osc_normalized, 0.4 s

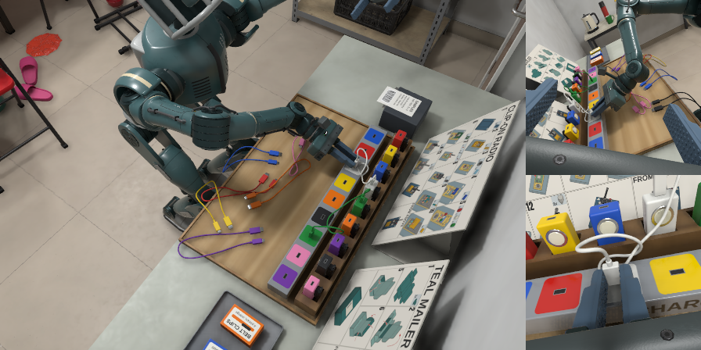R 611 -24 63, 94 0 -35, 1 -100 2, 15. L 477 287 305, -7 -98 -19, -77 18 -61, 110. Base. Camera 774 -768 1081, -29 47 -84, 85 52 0

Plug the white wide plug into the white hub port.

[0.000, 0.002, 0.028, 0.000, 0.000, 0.000, 1.00, 0.000, 0.000, 0.000, 0.000, 0.000, 0.000, -1.00, 0.000, 0.000, 0.000]
